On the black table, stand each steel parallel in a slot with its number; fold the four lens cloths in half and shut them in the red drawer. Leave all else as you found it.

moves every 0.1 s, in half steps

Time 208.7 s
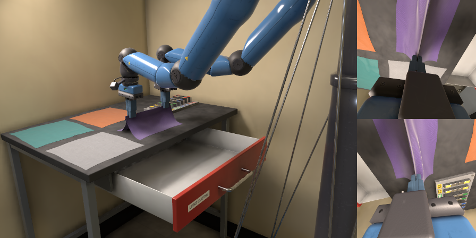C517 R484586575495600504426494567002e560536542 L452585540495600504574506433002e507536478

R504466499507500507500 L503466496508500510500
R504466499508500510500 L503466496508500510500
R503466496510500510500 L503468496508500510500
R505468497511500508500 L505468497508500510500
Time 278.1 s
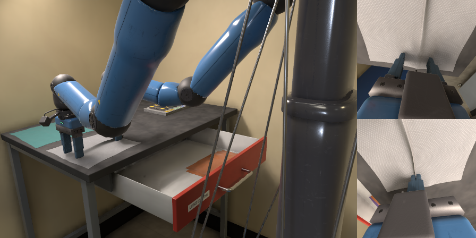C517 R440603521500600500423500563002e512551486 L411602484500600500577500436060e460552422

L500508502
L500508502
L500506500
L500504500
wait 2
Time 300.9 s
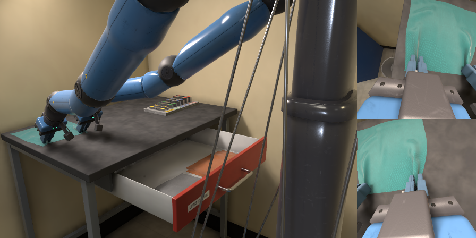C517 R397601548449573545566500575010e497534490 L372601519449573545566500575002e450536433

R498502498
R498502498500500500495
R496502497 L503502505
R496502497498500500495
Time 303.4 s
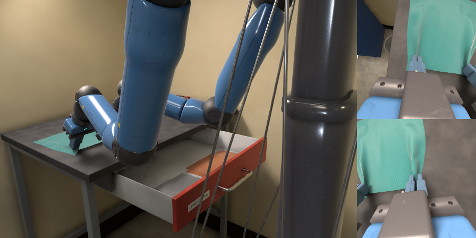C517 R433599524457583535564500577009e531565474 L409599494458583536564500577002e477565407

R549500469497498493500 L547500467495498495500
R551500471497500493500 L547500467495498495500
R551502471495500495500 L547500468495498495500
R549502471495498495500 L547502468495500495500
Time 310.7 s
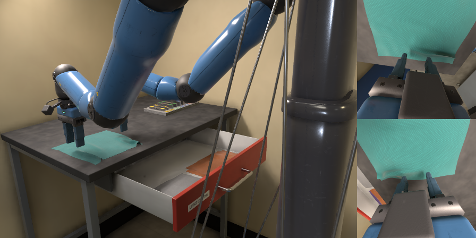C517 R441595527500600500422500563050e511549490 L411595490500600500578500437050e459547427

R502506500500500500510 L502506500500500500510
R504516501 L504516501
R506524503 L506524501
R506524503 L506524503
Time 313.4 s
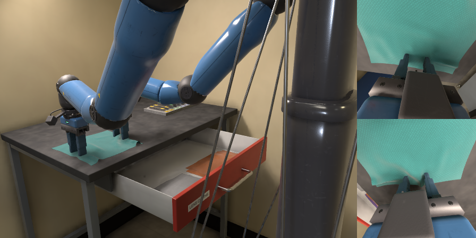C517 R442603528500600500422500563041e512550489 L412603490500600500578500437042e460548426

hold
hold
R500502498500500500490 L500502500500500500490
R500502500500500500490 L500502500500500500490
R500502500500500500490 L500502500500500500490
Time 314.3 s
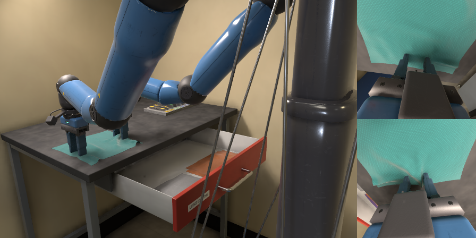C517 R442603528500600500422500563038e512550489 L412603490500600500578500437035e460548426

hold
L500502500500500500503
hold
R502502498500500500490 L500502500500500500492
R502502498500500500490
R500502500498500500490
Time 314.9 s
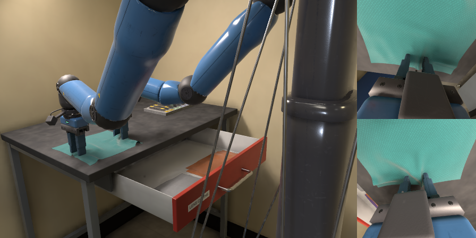C517 R442603528500600500422500563030e512550489 L412603490500600500578500437035e460548426

R500502500498500500490
hold
L498502500500500500503
R500502500500500500491 L498502500500500500493
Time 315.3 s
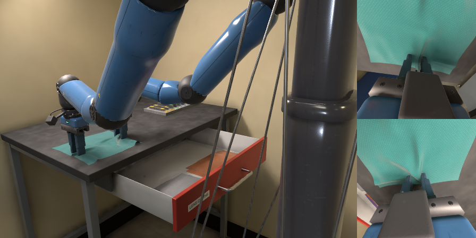C517 R442603528500600500422500563020e512550489 L412603490500600500578500437027e460548426

hold
R500502500500500500503 L500502500500500500493
hold
R500502500500500500494 L500502500500500500491
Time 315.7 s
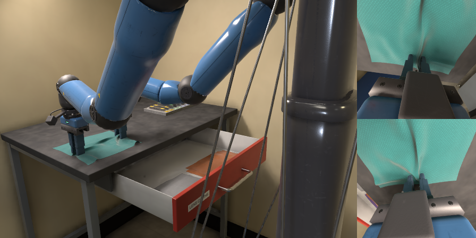C517 R442603528500600500422500563020e512550489 L412603490500600500578500437013e460548426

hold
R500502500500500500490 L500502500500500500503
R500502500500500500490
R500502500500500500490
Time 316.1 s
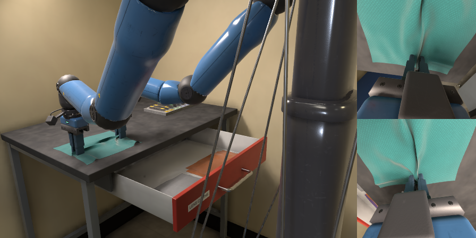C517 R442603528500600500422500563012e512550489 L412603490500600500578500437014e460548426

R500504498500500500503
R500502498500500500495 L500502500500500500493
hold
hold
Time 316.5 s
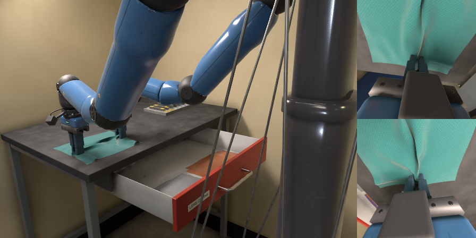C517 R442603528500600500422499563009e512550489 L412603490500600500578500437006e460548426

hold
L498502502500500500495
hold
hold
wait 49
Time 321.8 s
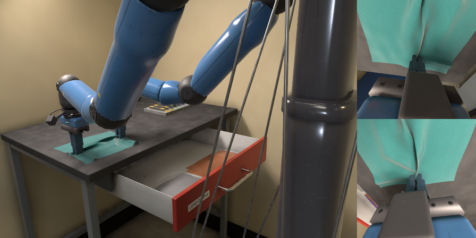C517 R442603528499600500422499563009e512550489 L412603490500600499578500437002e460548427

R502494500500500500500 L500492500502500500500
R502482500502500502500 L500480500504500503500
R500472500503500505500 L500470500503500505500
R500466498503500505500 L500466500503500505500
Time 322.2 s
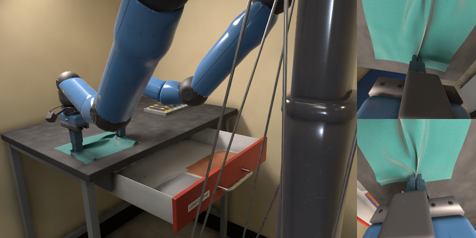C517 R442600528498600502422497563008e513551489 L412600490498600501578502437002e461549426

R500464498503500505500 L500464500503500505500
R500464500504500503500 L500464500503500505500
R500464500504500503500 L500466500503500505500
R500464500503500505500 L500466498503500505500
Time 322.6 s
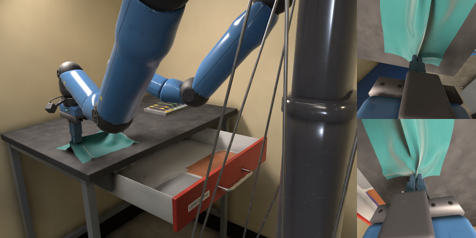C517 R442592528495600504422493563008e514552488 L412592490494600504578507437002e462550425

R502466498505500505500 L502466498503500505500
R502466498505500505500 L502466498505500505500
R502468498505500507500 L502468498507500507500
R502470498506500509500 L502470498508500510500
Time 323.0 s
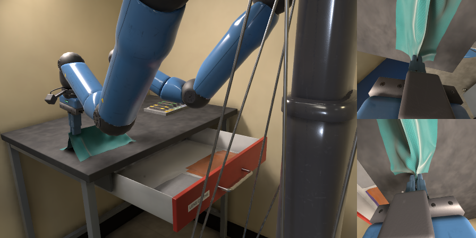C517 R442584527490599508423487562008e515553487 L413584490490599508577513438002e463552424

R502470498508500510500 L502468498508500510500
R502468498508500510500 L502468498508500510500
R505470497508500510500 L503470496508500510500
R505472497508500510500 L505470497508500510500
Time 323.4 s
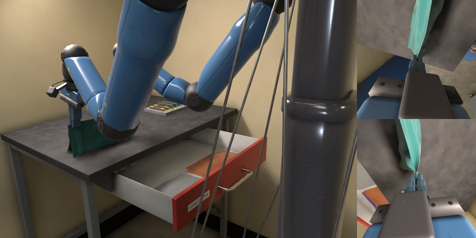C517 R443577527482597514424477561008e518555485 L413577490482597515576523439002e465554422

R505472497508500512500 L507474497508500510500
R509476496508500510500 L511478496506500511500
R522482494507500507500 L520480494506500509500
R532484492505500507500 L531484490505500505500
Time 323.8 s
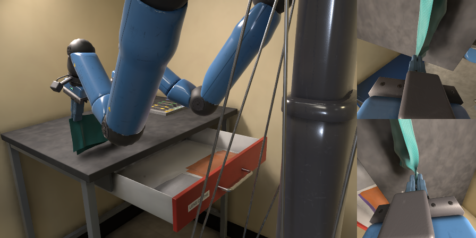C517 R446572526475595520426468559008e521558483 L416572489475595520574532441002e469557419

R541492488503500505500 L541492488503500505500
R547498487504500503500 L547498487503500505500
R549500487504500503500 L549500487
R549500487504500503500 L549500487502500502500
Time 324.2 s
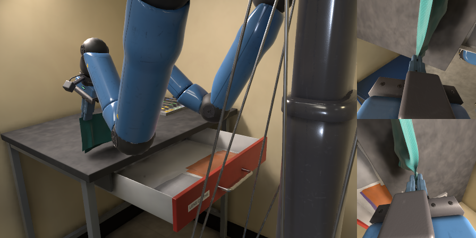C517 R456571523471593523427463558008e530563479 L426571486472593523573536442002e475561415

R549500487502500502500 L548500485504500503500
R549502487502500502500 L548500485504500503500
R550502485504500503500 L549500487501500504500
R550500485504500503500 L549500487501500504500
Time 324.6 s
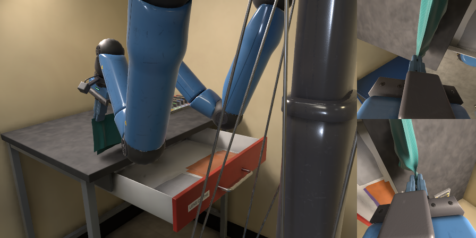C517 R467571520469592525428460557008e539568475 L437571483469592525572539442002e482565410

R549500487501500504500 L549502487504500503500
R549500487501500504500 L549502487504500503500
R547500487504500503500 L549500487
R547500487504500503500 L548500485502500502500
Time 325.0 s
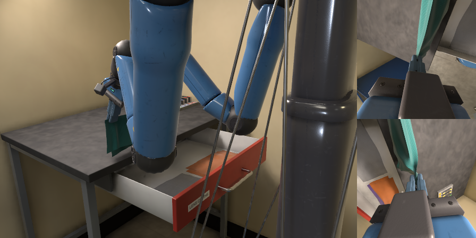C517 R478571517466590527430457557008e549571470 L448571480467591526571542443002e487567405

R549500487504500503500 L550500485503500505500
R549500487 L549500487503500505500
R545502488502500502500 L545500488
R539502489502500502500 L537500489502500502500
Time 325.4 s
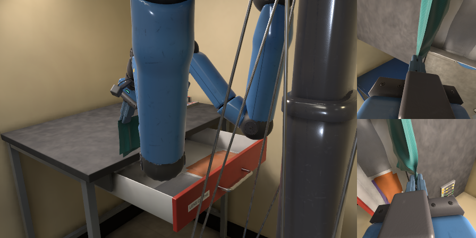C517 R489571514464589529431454556008e559572464 L458571477464589528569545444002e492569400

R528500491502500502500 L528502491
R519500496 L519500496502500500500
R511500498 L511500498
hold
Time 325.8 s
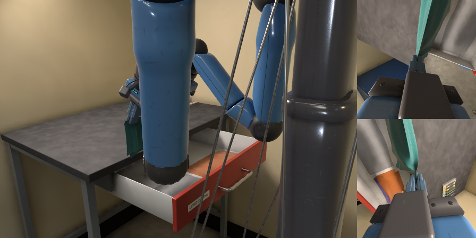C517 R493571513463588529431453555008e564572461 L463571475464588529569547445002e494570397

hold
hold
hold
hold
hold
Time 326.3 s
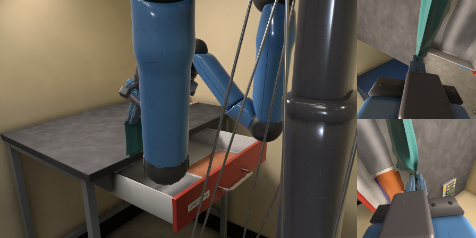C517 R493572513463588529431453555008e564572461 L463571476464588529569547445002e494570397

hold
hold
R500510500 L500510500
R500522500498500498500 L500522500496500497500
R500534500495500493500 L500534500495500495500
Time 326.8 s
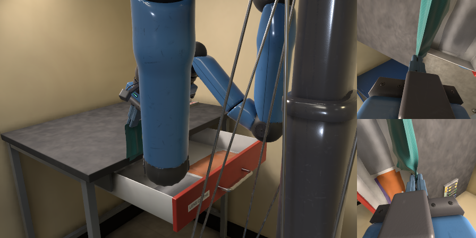C517 R493575513465589528430455556008e565572460 L463575476465589528570545444002e494570396

R500542502493500493500 L500542500495500493500
R500548502493500493500 L498548500496500491500
R500552500494500491500 L500552500494500491500
R500552500494500491500 L500552500493500493500
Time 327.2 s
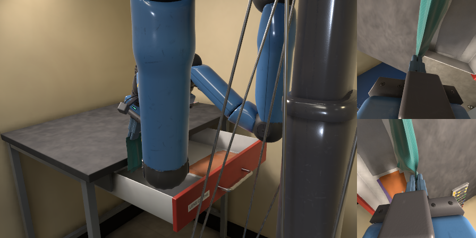C517 R493586513471593523428463558008e566572460 L463586476471593523572537442002e493571394

R502552500493500493500 L500552500493500493500
R502552502493500493500 L500552502494500491500
R502552502494500491500 L500550500494500491500
R502548500494502491500 L502548498493500493500
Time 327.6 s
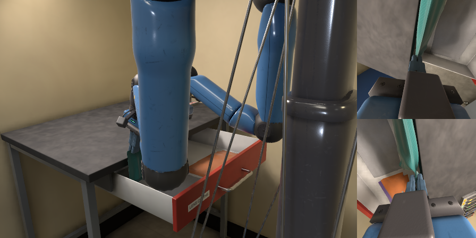C517 R493598514477596518425471560008e567572459 L463598476477596518575529440002e493571393

R505544497493502493500 L505546497493500493500
R510538492495500493500 L510538492493502493500
R514532489495500493500 L514532489495500493500
R517528487495500495500 L519528487495500493500
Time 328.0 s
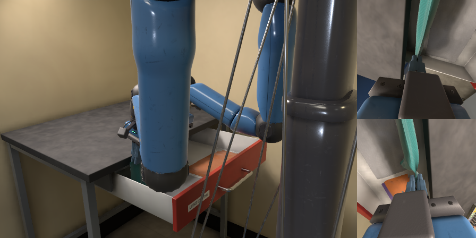C517 R496607512483597514424478561008e568572459 L465606474482597514576522439002e493571391

R519526485495500495500 L519526485495500493500
R520526483495500493500 L520526483495500493500
R520526483495500493500 L520526483495500495500
R520526483495500495500 L520526483495500495500
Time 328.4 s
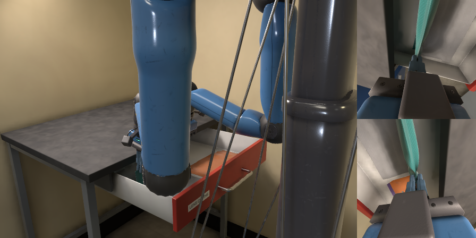C517 R500613508487599511423483562008e570572457 L470612471487599510577517438002e494571389

R520526483497500495500 L520526483495500495500
R519524485497500495500 L519524485497500495500
R519524485497500495500 L519524485497500495500
R520526483497500495500 L520526483497500495500
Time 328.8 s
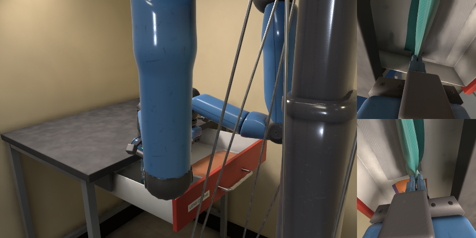C517 R504618505491599508423488562008e574572454 L474618467490599507577512438002e495572386

R520526483497500495500 L520526483497500495500
R519524485496500497500 L520524483497500495500
R519524485496500497500 L520526483497500495500
R520526483495500495500 L519526485497500495500
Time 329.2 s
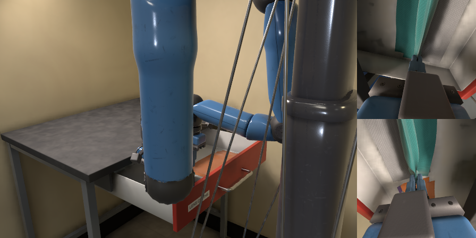C517 R509624501494600505423492563008e577571452 L478624463494600505578508438002e496572382

R520526483497500495500 L519524485497500495500
R519524485497500495500 L520524483497500495500
R519522485 L520522483497500495500
R517518485496500497500 L517518485497500495500
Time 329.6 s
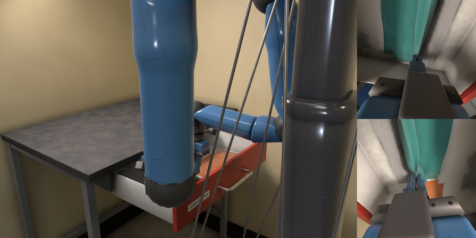C517 R513630498497600503422496563008e580570450 L483629460497600502578504437002e496572380

R515514487 L514514489
R514512489498500498500 L514512489498500498500
R514512489 L514512489
R514512489498500498500 L514512489498500498500
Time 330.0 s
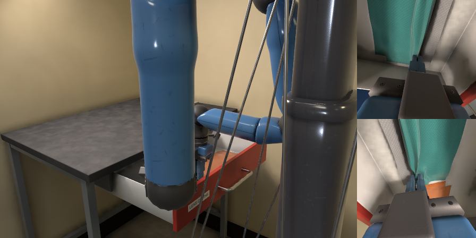C517 R516633495498600501422498563008e582570448 L486632457499600501578502437002e497572378

R514510489 L514512489
R514510489498500498500 L513510488498500498500
R512510490 L512508490
hold
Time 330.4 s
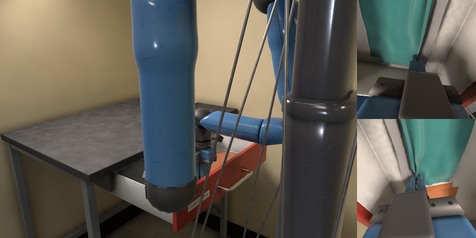C517 R519635493500600500422500563008e584569447 L489635455500600500578500437002e497572376

R502500498 L502502498
L500500500498500500500
hold
hold
R500500500500500500520 L500500500500500500522
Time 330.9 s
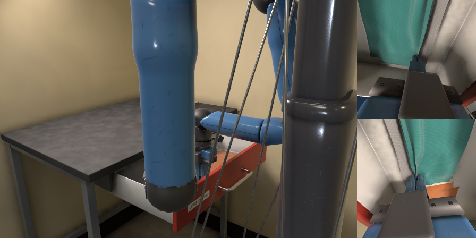C517 R519635493500600500422500563008e584569447 L489635455500600500578500437002e497572376

hold
hold
hold
hold
